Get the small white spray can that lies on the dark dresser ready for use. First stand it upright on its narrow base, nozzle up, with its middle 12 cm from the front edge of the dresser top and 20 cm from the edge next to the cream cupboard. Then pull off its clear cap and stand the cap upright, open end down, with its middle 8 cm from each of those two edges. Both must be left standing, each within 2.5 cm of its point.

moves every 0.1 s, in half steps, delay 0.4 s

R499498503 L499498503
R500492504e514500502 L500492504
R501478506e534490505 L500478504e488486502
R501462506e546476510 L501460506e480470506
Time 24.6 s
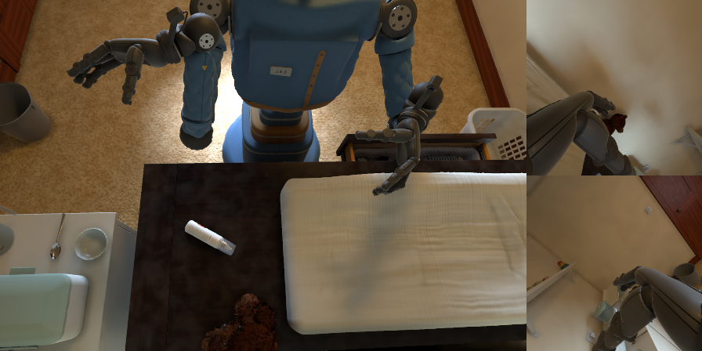C569 R432628344455514412412505546096t517487622i529606624m506607625r482607621e466694356 L566644315406499466467490594096t517513622i529394624m506393625r482393621e625714377

R501450506e548464513 L501450506e480460506
R500444504e544456511 L500444504e481452503
R499450503e534460514 L498450501e484456504
R500454500e528464515 L500454500e488458506
R500458500e526466516 L500458500e489460508
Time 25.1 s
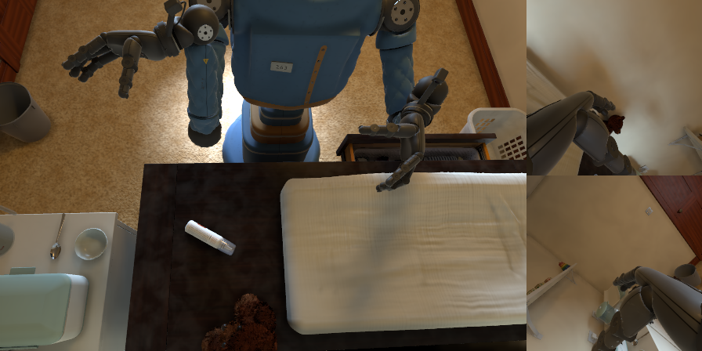C569 R432620344455514412412505546096t517487622i529606623m506607625r482607621e475688357 L566636316406498467467490594096t517513622i529394624m506393625r482393621e622707378

R501460502e527468517 L501458502e489462508
R500466500e528474519 L500466500e489468513
R500478500e529484521 L500480500e488478515
R500492500e523496513 Le489494510
Re511502503
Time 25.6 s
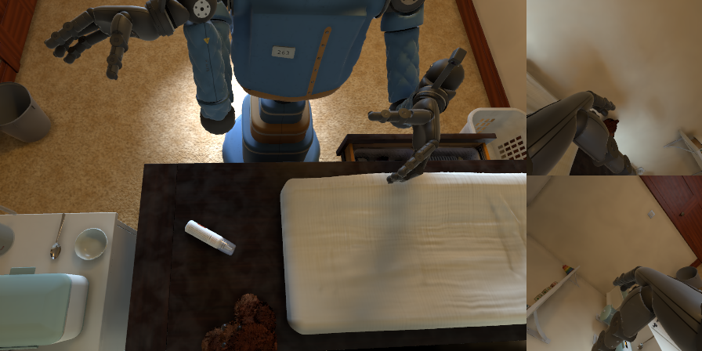C569 R432608344455514412412505546096t517487622i529606623m506607625r482607621e483676361 L566623315406498467467490594096t517513622i529394624m506393625r482393621e618695379

L500498500
hold
hold
R511510494506496503500t500504501i500496501m500496500r500496500e484518508
R523526479514492506500t500509502i499491501m500490500r501490500e470536516
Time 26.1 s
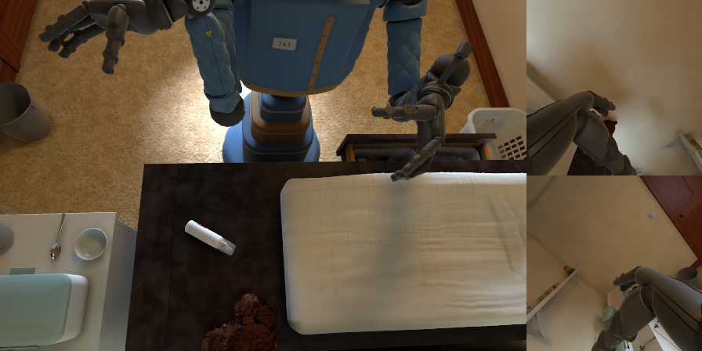C569 R432606343455514412412505546096t517487622i529606623m506607625r482607621e488674363 L566621315406499466467490594096t517513622i529394624m506393625r482393621e616692381

R532540467521490509500t500511501i499489501m500488500r501488500e457544522
R539548462526488511500t500512501i499488500m500488500r501489500e454546524
R541554458528488510500t500505501i500498501m500499500r500495500e474542527
R543556457531486511500t500520501i499490501m500495500r500495500
R543554457531484511500t500503500i500497500m500496500
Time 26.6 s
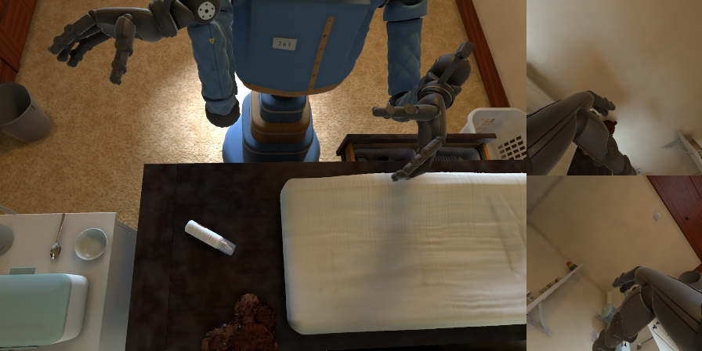C569 R436610340458519412410499543091t517493623i528599625m506601625r483600621e485677365 L566621315406499466467490594096t517513622i529394624m506393625r482393621e616692382

R541554458529486512500t500513500i499492500
R541554458530486514500t500492499i500504499m500499500
R539552459531486511500t500501500i500499500m500498500r500499500
R538552460531486511500t500493499i500502499m500499500
R538552460529486512500t500497499
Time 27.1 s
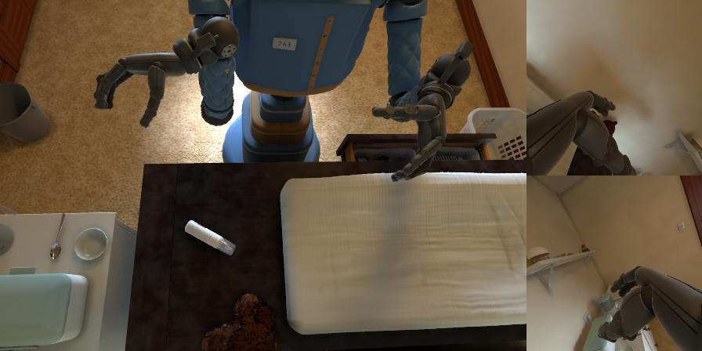C569 R449628326465542416407476527064t517509625i527587625m506590625r484590621e480691374 L566621315406499466467490594096t517513622i529394624m506393625r482393621e616692382

R536552461529486512500
R535552464531486511500i500501500e495508507
R533550464531486511500e484502499
R531550464531486511500e488502499
R531548464529484512500
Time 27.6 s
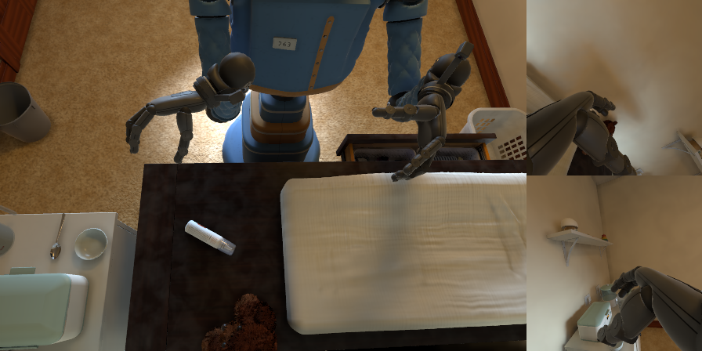C569 R460645314470561427408460505068t517505624i527589625m506589625r484589621e482696379 L566621315406499466467490594096t517513622i529394624m506393625r482393621e616692382

R531548468529484512500
R529548469529486512500
R526548468531486511500
R525546471531486511500
R524544472529486512500
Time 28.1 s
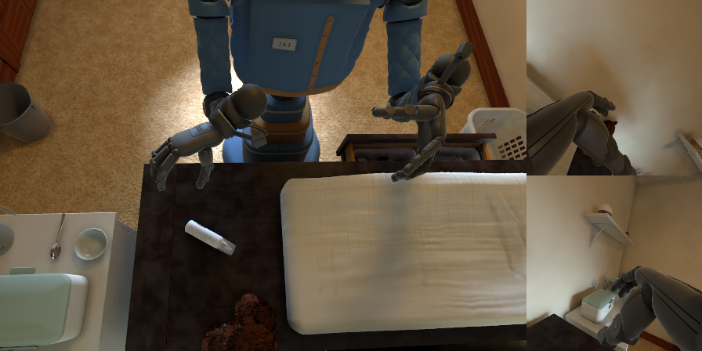C569 R469660304470577443415452479069t517504623i527589625m506589625r484589621e480697380 L566621315406499466467490594096t517513622i529394624m506393625r482393621e616692381

R522544473529486512500
R521544475529486512500
R519544476529486512500
R517542480531486511500e498486488
R513542482531486511500e489484483
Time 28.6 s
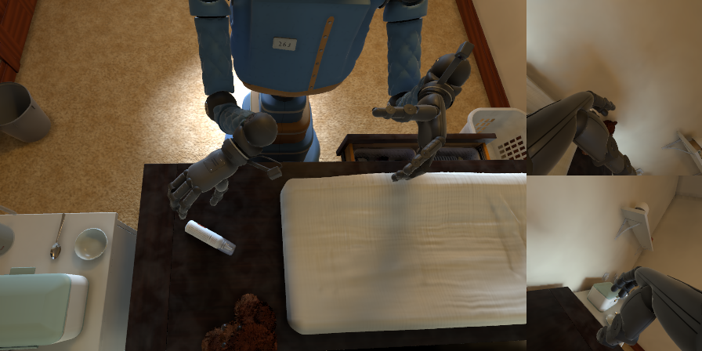C569 R476674296466587464425452455069t517504623i527589625m506589625r484589621e482695378 L566621315406499466467490594096t517513622i529394624m506393625r482393621e616692381

R510542484529486512500e492484484
R508540485529486512500
R507536487528486510500
R506534490528486510500
R503530492525488509500
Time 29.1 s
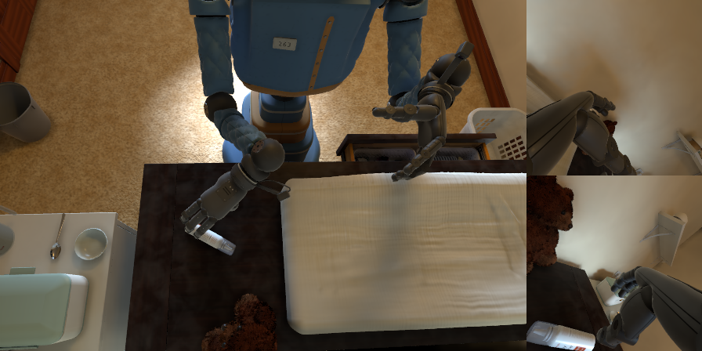C569 R480688291459590485438461432069t517504623i527589625m506589625r484589621e481692375 L566621315406499466467490594096t517513622i529394624m506393625r482393621e616692382

R500526496520490508500
R497520499517492507500
R496514500514492506500
R498510501512494505500
R498506501508498503500
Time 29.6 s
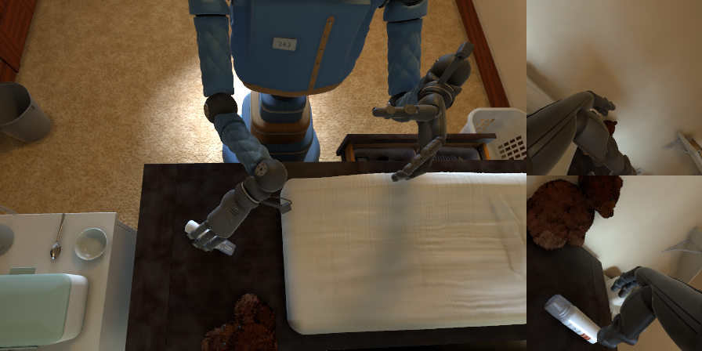C569 R481697288451587503450474417069t517504623i527589625m506589625r484589621e482689373 L566621315406499466467490594096t517513622i529394624m506393625r482393621e616692382

R499500503
hold
hold
hold
hold
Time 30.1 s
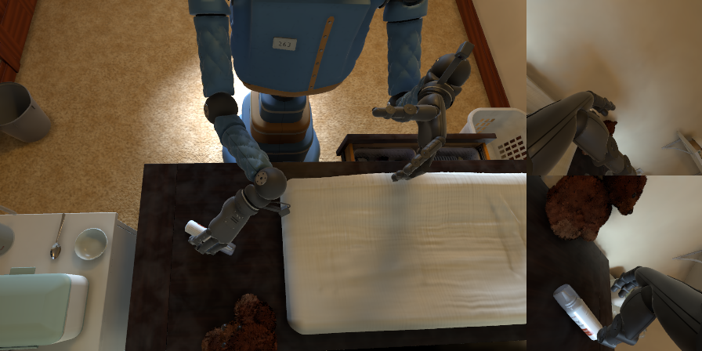C569 R480700288447585509454481413069t517504623i527589625m506589625r484589621e483688372 L566621315406499466467490594096t517513622i529394624m506393625r482393621e616692382

R497496504
hold
hold
R499496503
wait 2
R489518506t500503500i500499500r500498500
R479540507t500508500i500496500m500498500r500495500
R476550506t500505500i500495500m500495500
R480548506t500507500m500497500r500495500
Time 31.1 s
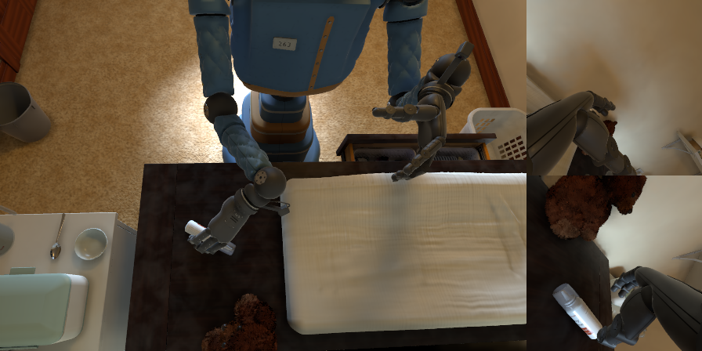C569 R480700288447585509454481413069t517504623i527589625m506589625r484589621e482688372 L566621315406499466467490594096t517513622i529394624m506393625r482393621e616692382

R485544506t500501500r500498500
R489538506t500503500i500495500m500495500r500496500
R495530503e493506504
R496522502m500495500r500497500e494502501
R498510501t500507500i500497500m500499500
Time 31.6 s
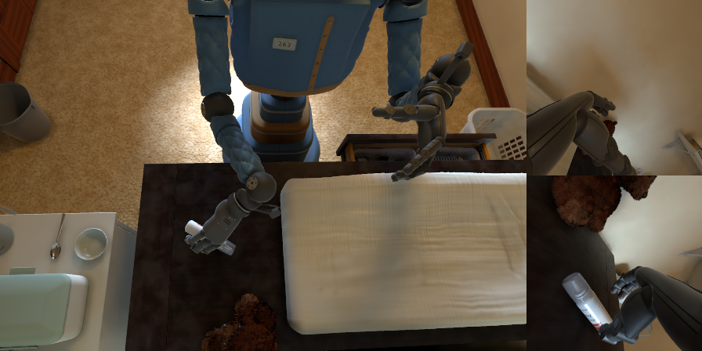C569 R475713289447585509454481413057t517512623i527584625m506586625r484584621e479693376 L566621315406499466467490594096t517513622i529394624m506393625r482393621e616692382

Rt500501500i500499500m500499500
hold
Rt500501500i500497500m500497500r500497500
Rt500504500i500495500m500495500r500495500
Rm500495500
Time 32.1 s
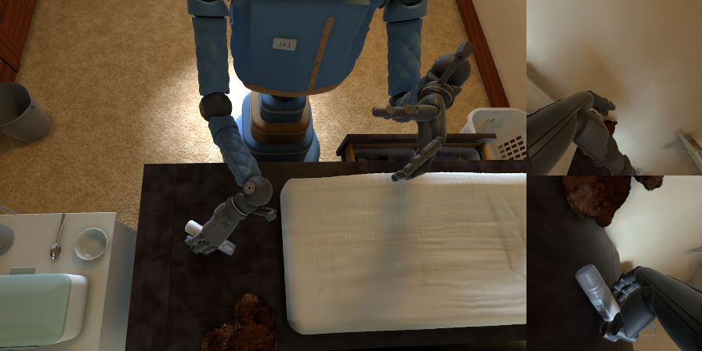C569 R474719289447585509454481413048t517515624i526579625m506581625r484580621e478695377 L566621315406499466467490594096t517513622i529394624m506393625r482393621e616692381

Rt500504500i500495500m500495500r500495500
Rt500504500i500495500m500495500r500495500
Ri500495500m500495500r500495500
Rt500504500i500495500m500495500r500495500
Rt500504500i500495500m500495500r500495500
Rt500499500i500499500m500495500r500495500
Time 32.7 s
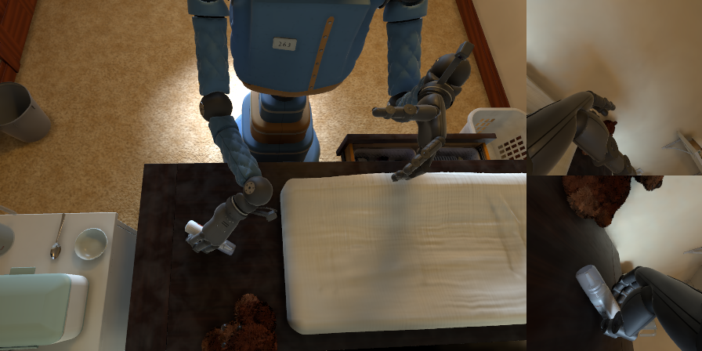C569 R474719289447585509454481413037t517520624i526573625m506574625r485574621e478695377 L566621315406499466467490594096t517513622i529394624m506393625r482393621e616692381

Rm500495500r500495500
Rt500501500i500498500m500499500r501494500
Rt501513498i499493499m500499499
Rt502523495i499488497m500497498
Rt503529491i499485495m500493497
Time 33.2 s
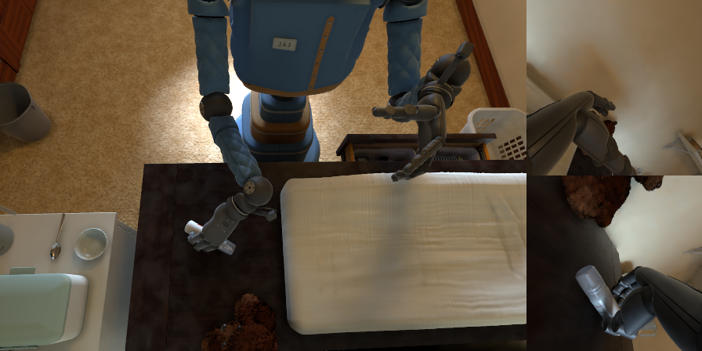C569 R474719289447585509454481413032t517520624i526569625m506567625r486566621e478695377 L566621315406499466467490594096t517513622i529394624m506393625r482393621e616692381

Rt503526492i499484495
Rt503526492i499483495m500491497r500499500
Ri499482495
Rt504525492
hold
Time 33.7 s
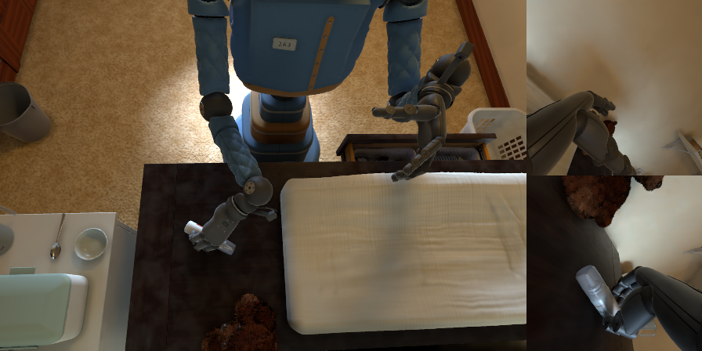C569 R474719289447585509454481413027t516525623i525569625m506567625r486562621e478695377 L566621315406499466467490594096t517513622i529394624m506393625r482393621e616692381

R500494504
R499476507495502496500
R498456510491504491500 Lt500498501i500502501m500502500r500503500
R497452515484506486500 Lt500495502i500503501
R498458522479508482500 Lt500498501i500502501r500502500
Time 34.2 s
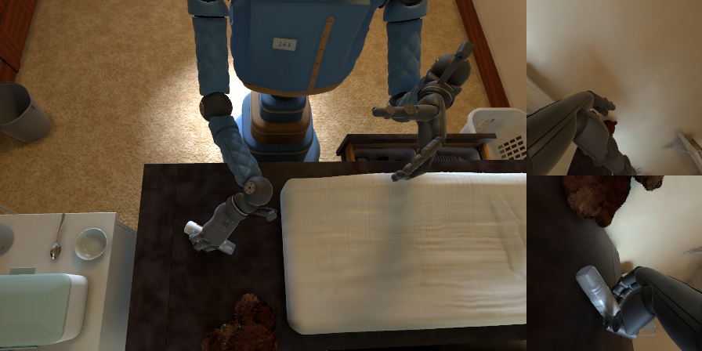C569 R474719289447585509454481413027t516525623i525569625m506567625r486561621e478695377 L566621315406499466467490594096t517513622i529394624m506393625r482393621e616692381

R497464524477510478500 Lt500495501i500503501m500503500r500503500
R496468527477512478500 Lt500483504i499510503m500508501r500505500
R496474527476512476500 Lt500497500i500504500m500505500
R498478526475510477500 L497500504t500493501i500502500m500501500r500505500
R498482526475510477500 L480514506500502496500t500482501i500506501m500503500e521500505
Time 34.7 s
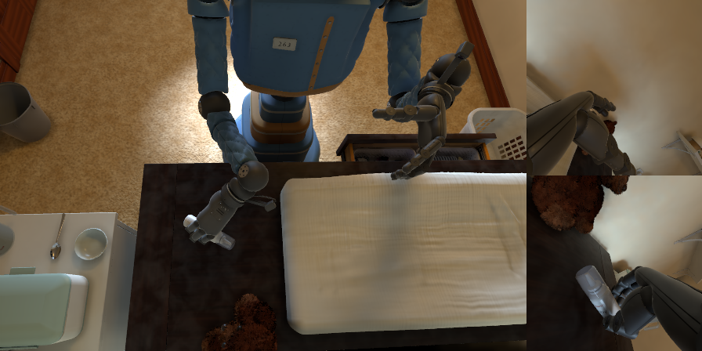C569 R474708293461592498446475420027t516525623i525569625m506567625r486561621e477698381 L566621315406499467467490594096t517509623i529397624m506395625r482396621e616692381

R495484525476512476500 L463532508501504488500t500502499i500498498m500504500r500504500e525502509
R498486526476512476500 L450546508501506484500r500504500e505510513
R498486526475510477500 L435556509500506482500t500512497i500496497m500504500r500505500e487516514
R496490527475510477500t505525492 L429564510501506481500t500502499m500505500r500504500e486516512
R496492527476512476500 L427568511503508480500t500497500i500504500r500505500e494512510
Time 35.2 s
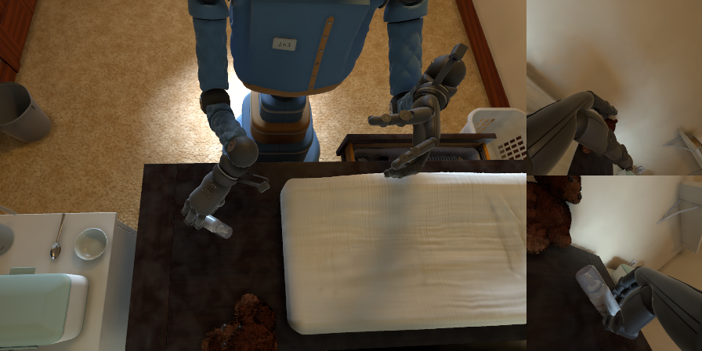C569 R474703299482596478431472433027t516525623i525569625m506567625r486561621e476705390 L562625315405503468468491594068t517490627i528409628m506402625r483403621e620693383

R498492526476512476500 L427568511501508479500t500496500i500505500m500505500e495508507
R500492525475510477500e500518538 L429570510501508479500t500497500i500505500m500505500r500504500e493506504
R498496526475510477500e479518538 L429570510501508481500t500497500i500504500e498498496
R497498524475512477500e460514537 L426568509501506481500t500497500i500504500e498494492
R498498526476510476500e453510536 L428570509501506481500t500497500r500501500e486496494
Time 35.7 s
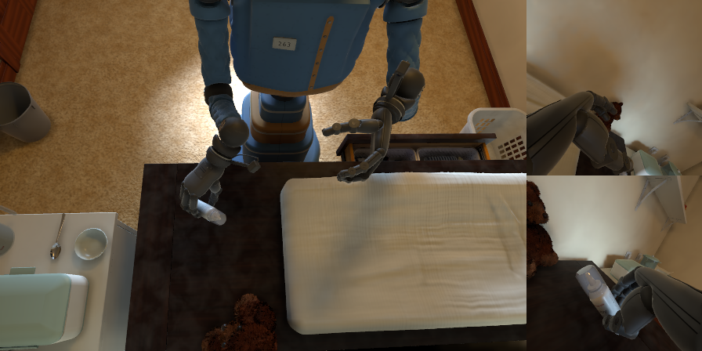C569 R474701305500590456419475448027t517524623i525569625m506567625r486561621e479711401 L543644318406520474473496596075t517499624i528407625m506409625r484410621e617696386

R498500526476510476500e452508538 L429570508502506483500t500497500e485492490
R500504525475510475500e461508541 L429572508502506483500t500495500i500503500m500502499e481494490
R500504525476510476500e468508542 L433570506501506484500t500500499i500501500m500500499e466504495
R500506522478510480500e470506538 L437566504500506487500t500496500i500503500m500501500e460510501
R499508521479510482500e474504536 L441562504501504488500t500501500i500499500m500499501e462510504
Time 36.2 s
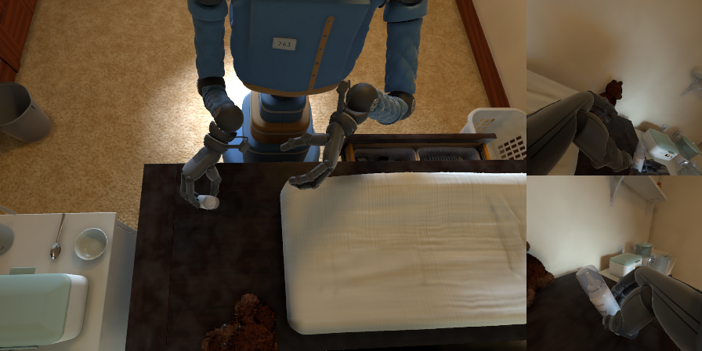C569 R474700311514575436409484462027t517524623i525569625m506567625r486561621e469715412 L522665320409537481479498598066t517495624i527413625m506412625r484412621e614696385

R500510518482508482500e485502535 L450556504501502493500e464508505
R501514515485506485500e486502530 L458548502502502495500i500498500
R501518511488504490500e489502526 L469540501
R502520508492502493500 L477530499499500498500
R503512505 L488516502
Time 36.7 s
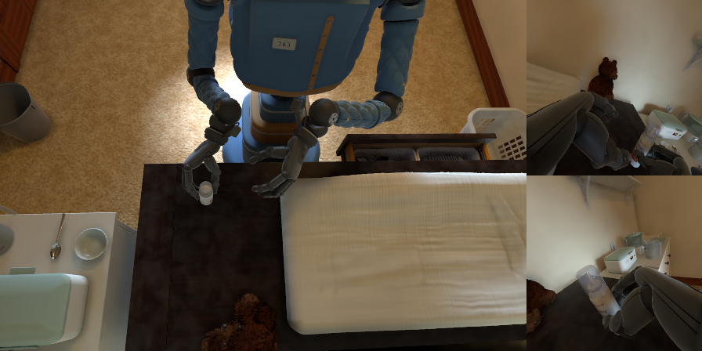C569 R474703316521557420404496472027t517524623i525569625m506567625r486561621e461716424 L505685321414548485483500599063t517493624i527414625m506413625r484412621e604698385

hold
hold
L503496501
hold
hold
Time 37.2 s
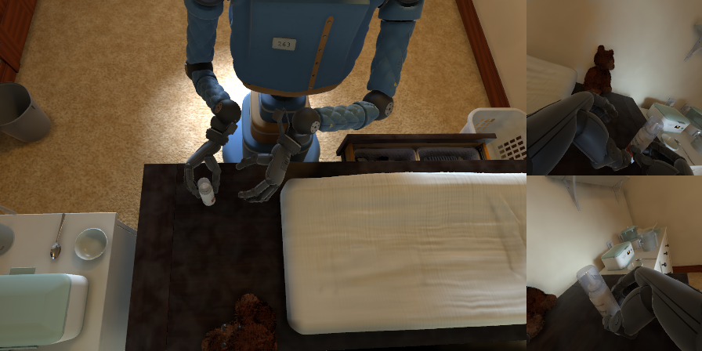C569 R474707318522550416403500474027t517524623i525569625m506567625r486561621e460717429 L499692320414550486484500599064t517493624i527413625m506413625r484412621e600699386

L504496503
R504496503 L504494503
hold
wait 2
R501498502
R501502502
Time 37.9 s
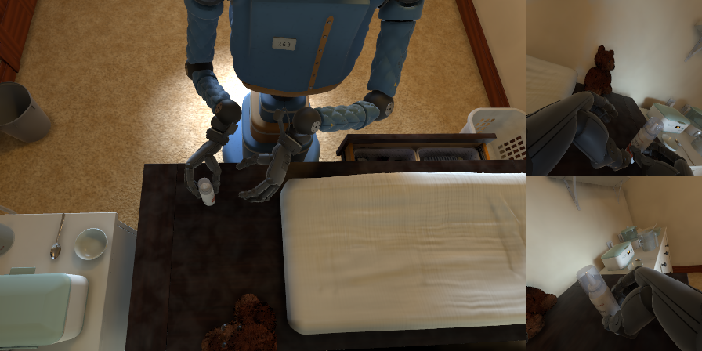C569 R474706318522551417403500474027t517524623i525569625m506567625r486561621e460717429 L500692320415550486484500599064t517494624i527413625m506413625r484412621e600699386

R501508502
R502508504
R502508504
R501508502
R501508502
R499508503
R499508503
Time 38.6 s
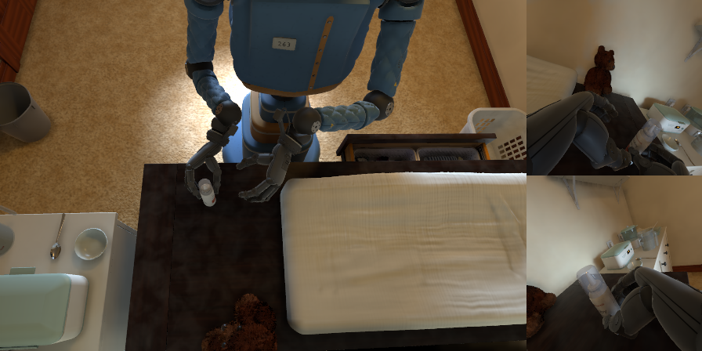C569 R474708318522550416403500474027t517524623i525569625m506567625r486561621e460717430 L500692320415550486484500599064t517494624i527413625m506413625r484412621e600699386

R502508504
R502512504
R501496502
Rt503525493i498481494
hold
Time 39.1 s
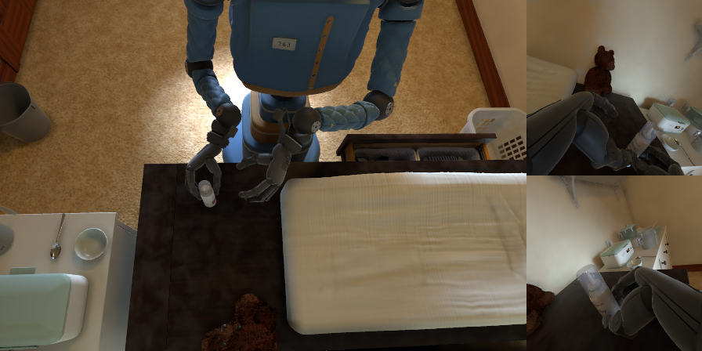C569 R474711318522550416403500474027t518524623i525569625m506567625r486561621e460717431 L500692320414550486484500599064t517494624i527413625m506413625r484412621e600699386

hold
hold
hold
Rt502516496i499489497m500495498
Rt500503500i500498500m500499500
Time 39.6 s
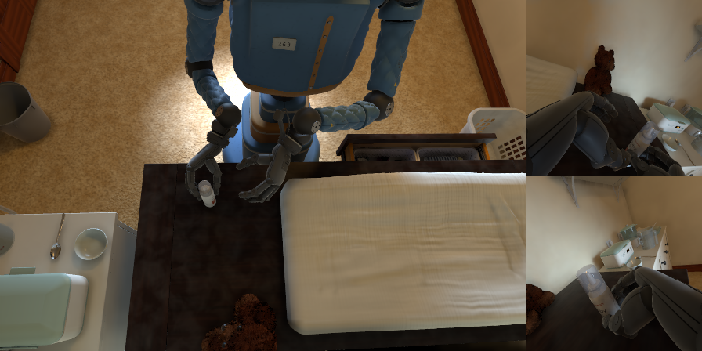C569 R474711318522550417403500474027t517524624i525569625m506567624r486561621e460717431 L500692320414550486484500599064t517494624i527413625m506413625r484412621e600699386

Rt500499500i500501500m500501500r500501500
Rt500499500i500501500m500502500r500502500
Rt500499500i500502500m500502500r500503500
R503498501t500498500i500502500m500503500r500503500
Rt500493500i501507500m500507500r499510500
Ri501507499m500508500r499514500
Ri500505500
Rt500499500i500501500
hold
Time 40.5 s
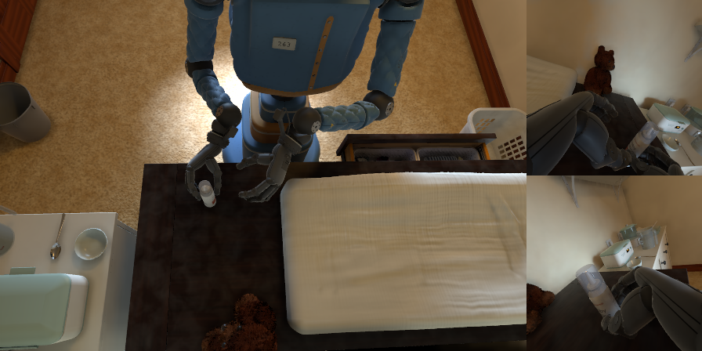C569 R474711318522551417403500474036t517520624i526573625m506571625r486565621e460717431 L500692320414550486484500599064t517494624i527413625m506413625r484412621e600699386

hold
R501492502503500501500t500497500i500503500m500503500r500503500
R500478500511496503500
R499466498518490509500 L496502502
R501458497523486510500 L484518499
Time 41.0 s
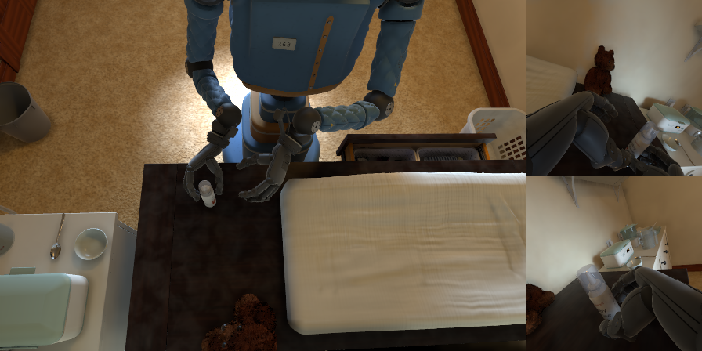C569 R474711318522550417403500474045t517516624i526577625m506577625r485577621e460717431 L500692320414550486484500599064t517494624i527413625m506413625r484412621e600699386

R501454497526484511500 L470536495
R501454497526484511500 L456546494
R501456497525486509500e512486437 L447550494t500497500i500503500m500503500r500503500e463492494
R501460497523488509500e530490441 L444546493t500494500i500504500m500502499e468476478
R503464496520488508500e530488446 L448534491t499500500i500501500r500501500e466472475
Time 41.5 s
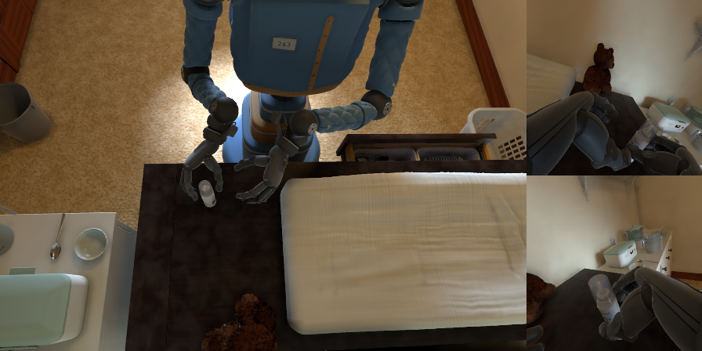C569 R474703317525566429406498465051t517513624i527580625m506580625r484580621e457715419 L496696319414550486484500599064t517494624i527413625m506413625r484412621e597700387

R501468497517490507500e532488454 L453526493t500497500i500503500m500503500r500503500e464472478
R502472499513492507500e534490462 L459516495t500491499i500506500m500504500r500504500e467474481
R503478501510494506500e524490469 L467508497t500501500i500501500m500501500r500501500e473476483
R504484503508496503500e513490477 L479504499t500499500i500502500m500501500r500502500e481480485
Re505494488 L493500499i500499500m500501500e493488490
